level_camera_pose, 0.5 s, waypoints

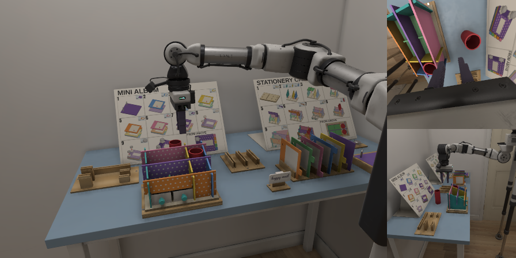R -49 263 732, 0 100 -1, -21 1 98, 30. Base. Camera 443, -2 34 94, 100 5 0
R488566433500600499479501598030 B500500500

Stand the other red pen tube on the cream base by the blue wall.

R482578444499600500480500598030
